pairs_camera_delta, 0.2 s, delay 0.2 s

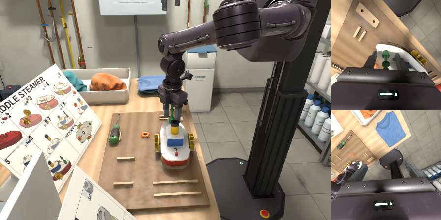R 26 -440 1030, 0 85 53, 47 -47 75, 110. L 25 27 937, 0 84 54, 64 41 -65, 52. Base. Camera 615, 0 -85 -53

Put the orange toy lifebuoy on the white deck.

R: position x=+1 y=+0 z=+0 | L: position x=-34 y=-11 z=-16 rotation rx=+0.0 ry=-0.4 rz=-0.2
